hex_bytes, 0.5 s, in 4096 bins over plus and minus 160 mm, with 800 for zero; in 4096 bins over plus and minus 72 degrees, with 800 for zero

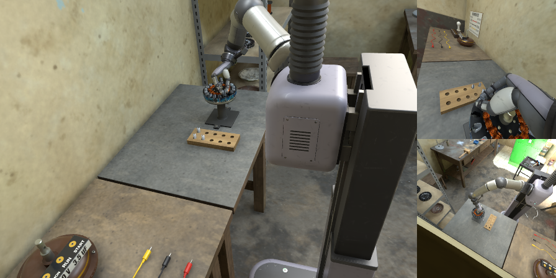R -7 620 1102, 14 84 -52, -96 -2 -29, 1, tips 14 29 104, 14 47 105, 6 37 53, -9 36 47. Base. Camera 1586, -7 61 79, 99 11 0

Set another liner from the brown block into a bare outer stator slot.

7FF7FE7F5800800800F8E80078281D7F4877824800800800800800800800800800
